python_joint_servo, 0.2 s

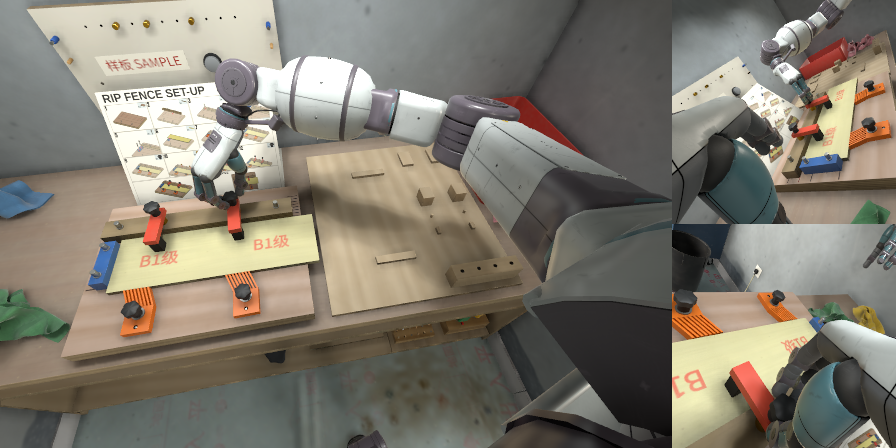R joints 80 34 -70 88 100 -74 -59, 677 -26 131, 1 0 -100, -28 96 0, 26, tips 22 35 153, 34 82 155, 9 81 154. L joints 84 77 -74 79 144 -74 -87, 636 511 241, 9 -33 -94, -22 91 -34, 119, tips 21 14 152, 30 -130 154, 6 -130 154. Torso joints 528. Base. Head -27 54. Camera 143 -34 654, 53 -27 -81, -46 -89 0
right.servo_j([1.400, 0.585, -1.215, 1.540, 1.738, -1.289, -1.038])
right.gripper.move(0.026)
right.move_thumb(0.022, 0.035, 0.153)
right.move_index(0.034, 0.082, 0.155)
right.move_middle(0.009, 0.081, 0.154)
left.servo_j([1.474, 1.342, -1.295, 1.373, 2.510, -1.294, -1.519])
left.gripper.move(0.119)
left.move_thumb(0.021, 0.014, 0.152)
left.move_index(0.030, -0.130, 0.154)
left.move_middle(0.006, -0.130, 0.154)
torso.move(0.528)
base.move(0.000, 0.000, 0.000)
head.move(-0.478, 0.937)

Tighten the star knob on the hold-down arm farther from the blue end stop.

right.servo_j([1.433, 0.514, -1.240, 1.424, 1.828, -1.463, -1.323])
right.gripper.move(0.021)
right.move_thumb(0.022, 0.038, 0.152)
right.move_index(0.034, 0.079, 0.154)
right.move_middle(0.009, 0.079, 0.153)
left.servo_j([1.470, 1.343, -1.297, 1.376, 2.511, -1.291, -1.519])
torso.move(0.529)
head.move(-0.477, 0.937)
